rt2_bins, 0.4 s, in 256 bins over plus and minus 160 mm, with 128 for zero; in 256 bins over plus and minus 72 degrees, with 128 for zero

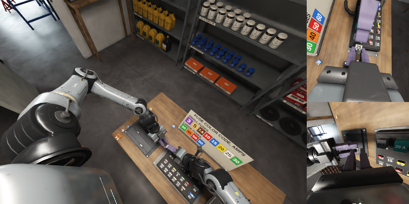R 340 93 142, -14 69 -71, 14 -70 -71, 18. L 332 135 114, 13 -69 -71, -98 -19 0, 18. Base. Camera 196 55 894, 26 40 -88, 84 -55 0

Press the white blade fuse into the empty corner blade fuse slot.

0 128 131 126 128 128 128 208 128 128 128 128 128 128 231 128 128 128
